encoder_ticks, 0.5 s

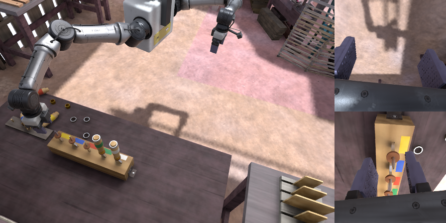R joints 51 124 -86 62 123 -77 -91, 9 -863 201, 0 1 -100, -43 90 1, 43. L joints 104 18 -85 103 105 -96 86, 449 2 276, 0 0 -100, 0 -100 0, 94. Torso joints 261. Base. Camera 678 -1064 983, -26 56 -79, 87 49 6
2631,3457,1073,2750,3450,1176,1014,43,3229,2256,1079,3216,3241,957,3023,94,261,0,0,2048

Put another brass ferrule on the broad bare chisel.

2631,3457,1074,2749,3450,1175,1014,43,3228,2255,1079,3216,3241,958,3024,94,261,0,0,2016
